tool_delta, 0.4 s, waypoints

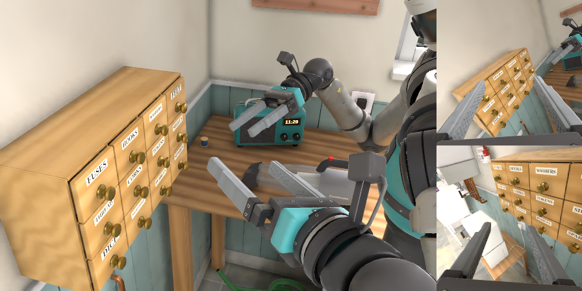R 59 396 725, -76 31 -58, -51 26 82, 60. L 40 277 401, -44 7 90, 86 31 39, 80. Camera 782, 1 52 85, 100 -1 0

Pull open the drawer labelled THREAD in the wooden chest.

R492471621474484529500 L500500500500500500500
